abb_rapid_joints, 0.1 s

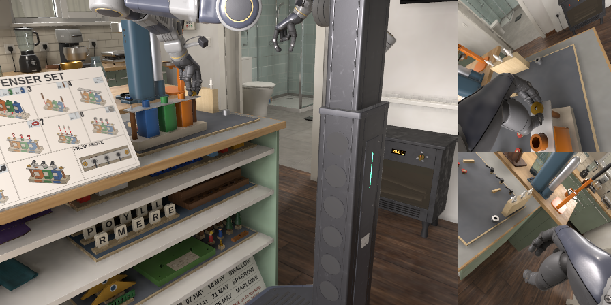R joints 92 70 -56 113 84 -91 -2, 387 -376 1146, 0 0 -100, 97 26 0, 34, tips 15 22 124, 24 72 126, 6 71 125, -10 40 66, -21 39 59. L joints 41 97 -105 102 99 -37 -9, 458 54 1028, 0 1 -100, -42 91 1, 17, tips 14 -31 124, 24 -63 125, 5 -63 125, -11 -43 56, -22 -42 51. Torso joints 661. Base. Camera -580 916 1247, 67 -67 -32, -71 -70 -3
T_ROB_R: MoveAbsJ [92.2,69.9,-56.4,113.1,83.7,-90.7,-2.4], vmax, fine, tool0;
T_ROB_R: g_MoveTo 34.3;
T_ROB_R: Set_thumb [14.9,22.2,124.2];
T_ROB_R: Set_index [23.7,71.6,125.6];
T_ROB_R: Set_middle [6.2,71.4,125.2];
T_ROB_R: Set_ring [-9.9,40.1,65.8];
T_ROB_R: Set_little [-21.1,39.4,59.1];
T_ROB_L: MoveAbsJ [41.1,96.7,-105.4,101.8,99.0,-37.1,-9.1], vmax, fine, tool0;
T_ROB_L: g_MoveTo 17.3;
T_ROB_L: Set_thumb [14.1,-30.9,123.7];
T_ROB_L: Set_index [23.5,-62.8,124.8];
T_ROB_L: Set_middle [5.5,-63.4,125.0];
T_ROB_L: Set_ring [-10.5,-42.5,56.2];
T_ROB_L: Set_little [-22.0,-41.6,50.9];
Set_torso [660.9];
Set_base [0.0,0.0,0.0];

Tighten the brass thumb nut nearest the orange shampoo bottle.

T_ROB_R: MoveAbsJ [92.1,69.9,-56.4,113.0,83.7,-90.7,-2.4], vmax, fine, tool0;
T_ROB_R: g_MoveTo 34.4;
T_ROB_R: Set_thumb [15.1,22.3,124.2];
T_ROB_R: Set_index [23.6,71.6,125.6];
T_ROB_R: Set_middle [6.2,71.5,125.2];
T_ROB_R: Set_ring [-10.0,40.0,65.7];
T_ROB_R: Set_little [-21.5,39.3,58.5];
T_ROB_L: MoveAbsJ [40.5,85.0,-94.6,93.4,105.8,-54.6,-37.3], vmax, fine, tool0;
T_ROB_L: g_MoveTo 2.2;
T_ROB_L: Set_thumb [14.3,-45.1,119.7];
T_ROB_L: Set_index [22.5,-56.4,122.9];
T_ROB_L: Set_middle [5.6,-55.8,122.2];
T_ROB_L: Set_ring [-10.7,-42.8,56.0];
T_ROB_L: Set_little [-21.7,-41.5,50.7];
Set_base [-0.2,-0.1,0.0];
